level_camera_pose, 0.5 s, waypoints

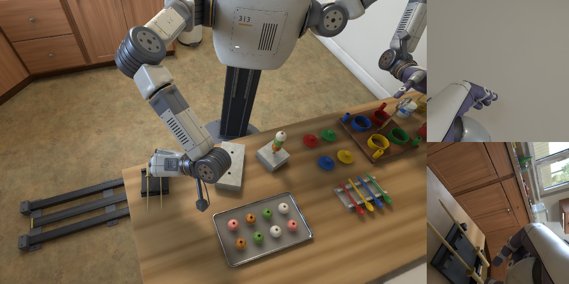R -124 692 396, -27 82 50, -96 -22 -14, 8, tips 15 30 125, 15 63 126, 6 44 74, -10 40 66, -22 39 59. L 585 460 500, -56 6 -83, -73 42 53, 96, tips 15 12 123, 21 -106 124, 4 -106 125, -13 -107 122, -28 -104 102. Base. Camera 755, 4 81 58, 100 -5 0
R469673349473582550404478486008t500500500i500500500m500500500r500500500l500500500 L646615375444506417427542553096t500500500i500500500m500500500r500500500l500500500 B500500500

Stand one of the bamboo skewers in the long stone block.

R468682351474582550403478486003t500504499i500496499m500500498r500500498
